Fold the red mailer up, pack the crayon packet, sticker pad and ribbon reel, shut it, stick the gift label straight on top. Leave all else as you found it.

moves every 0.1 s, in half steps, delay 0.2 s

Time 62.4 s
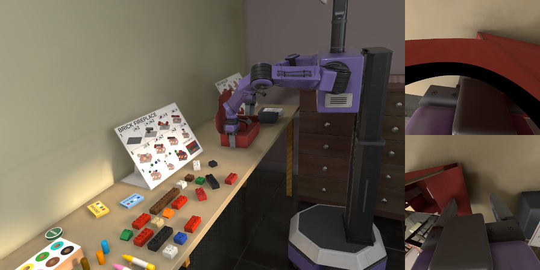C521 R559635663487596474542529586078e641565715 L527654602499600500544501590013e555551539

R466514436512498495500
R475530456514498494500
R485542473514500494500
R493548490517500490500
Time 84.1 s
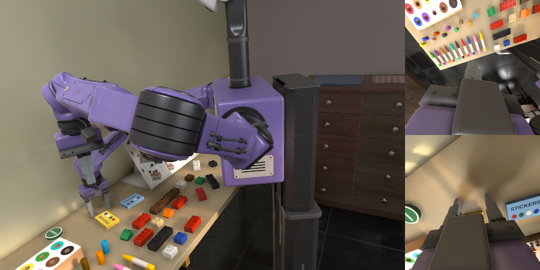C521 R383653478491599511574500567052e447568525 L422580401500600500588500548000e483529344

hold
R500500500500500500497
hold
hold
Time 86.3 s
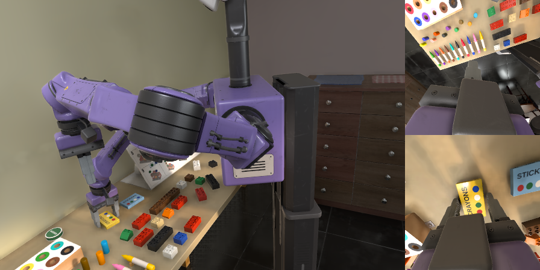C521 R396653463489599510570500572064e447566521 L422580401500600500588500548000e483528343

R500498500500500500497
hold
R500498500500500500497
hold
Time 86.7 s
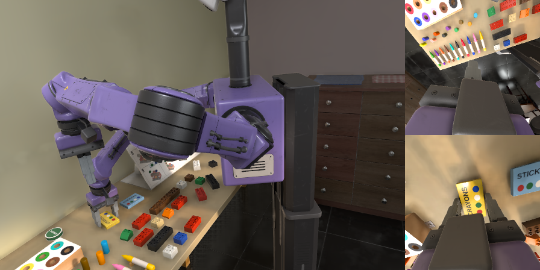C521 R396653463490599510570500572058e447566520 L422580401500600500588500548000e483528343

R500500500500500500497
hold
R500500500500500500497
hold
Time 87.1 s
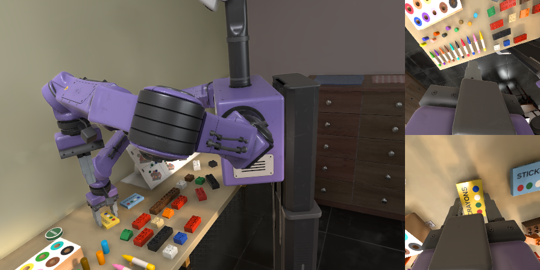C521 R396653463490599510570500572052e447566520 L422580401500600500588500548000e483528343

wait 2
R503446503e498474516
R508394508500498500500e500442537 Le500496500
R530364533498488499500e505420578
R559374564499478498500e517416611
R586406595499468496500e531430640
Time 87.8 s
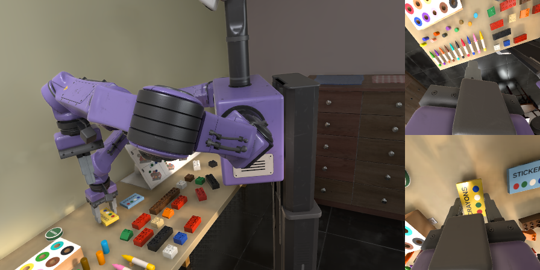C521 R396647463489599510570500572051e447562523 L422580401500600500587500548000e483528343

R605436615499460496500e548448655
R614460626499456496500e565466662
R618470627499454496500e578482657
R614474619499458496500e589490643
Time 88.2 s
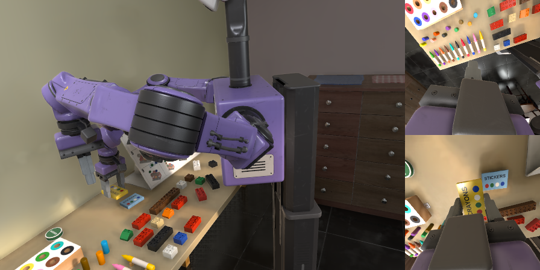C521 R407630476489599507558501581051e451551543 L422580401500600500588500548000e483528344

R605476606499462496500e591500625
R587482589501468496500e584506600
R568486569501474496500
R544492543
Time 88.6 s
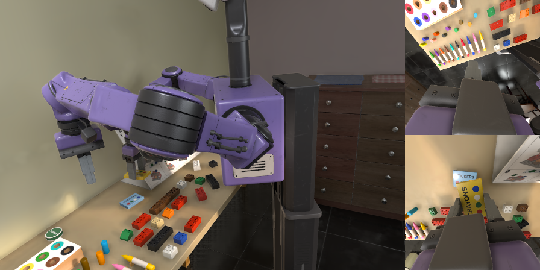C521 R425625495488599504537501593051e464548567 L422580402500600500588500548000e483528344

R523496523
hold
hold
hold
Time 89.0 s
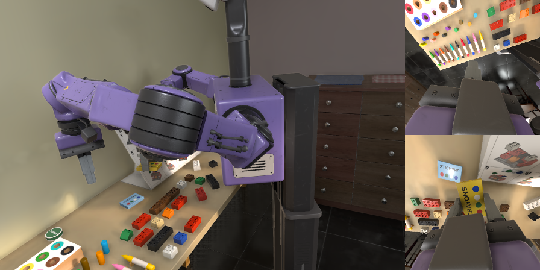C521 R433623504489599502527501596051e473549576 L422579402500600500588500548000e483528343

hold
B500500496
B499500485
B498500469
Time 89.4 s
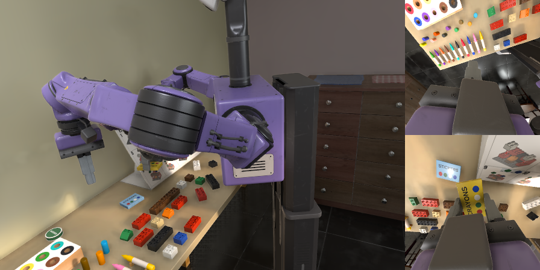C521 R434623504489599503526500596051e474549577 L422580402500600500588500548000e483528344

R501500502 B498500453
R503500505 L500498506 B498500441
B497500433
L499500504 B496500430
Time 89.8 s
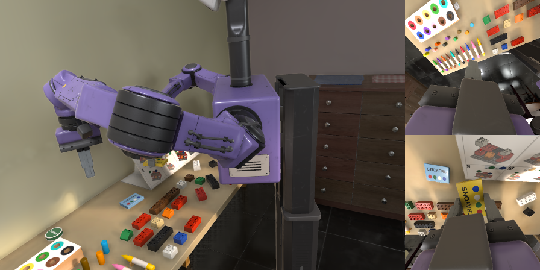C521 R440623514490599504536500593051e484549581 L417580413500600500592500539000e474528348

B496500430
B497500435
B497500443
B498500455
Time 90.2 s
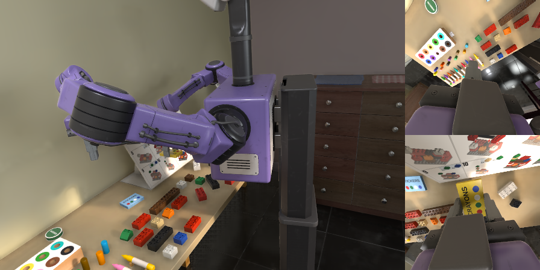C521 R455623533491599506555500584051e512549589 L412580439500600500598500519000e454528363

B499500470
L499500496 B499500486
R497500497 L500500494
hold
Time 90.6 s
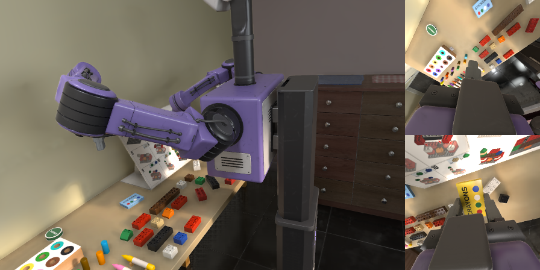C521 R465623542492599507564500577051e531549591 L411579454500600500600500507000e442528376

hold
R500500500
hold
hold
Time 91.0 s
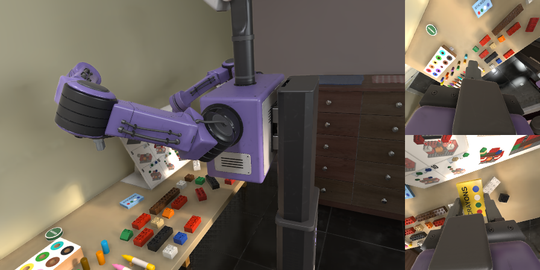C521 R465623542492599507564500577051e531549591 L411580453500600500600500507000e442528376

hold
R535498537499490498500
R571498574497478495500
R600500603494470492500
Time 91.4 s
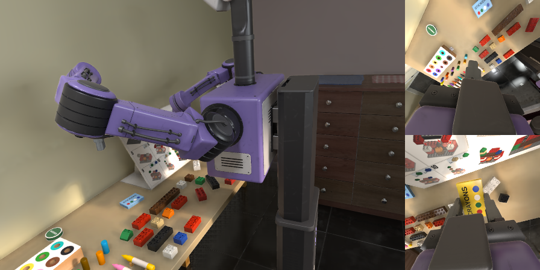C521 R465623542492599507564500577051e531549591 L411580454500600500600500507000e442528376

R614500613494468492500
R621500609494472492500
R625502602496476493500
R632504591496484493500
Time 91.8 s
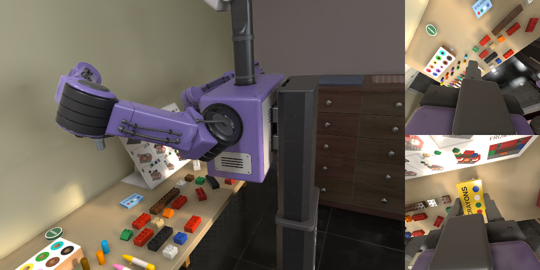C521 R480623558494600503552500586051e553554594 L411579454500600500600500507000e442528376

R640506585498492493500e671572423
R643506584498496493500
R640506591
R627506604502500499500
